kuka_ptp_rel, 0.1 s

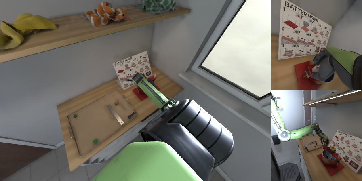R joints 9 31 96 -82 55, 506 -428 168, 3 -3 -100, 59 -81 4, 29, tips 14 25 124, 24 69 126, 6 70 125, -10 41 60. Torso joints 853. Base. Head -41 53. Camera 106 -49 800, 46 -40 -80, -65 -76 0

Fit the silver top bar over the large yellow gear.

PTP_REL {A1 0.30, A2 0.13, A3 0.55, A4 -1.09, A5 0.27}
GRIP(30.5)
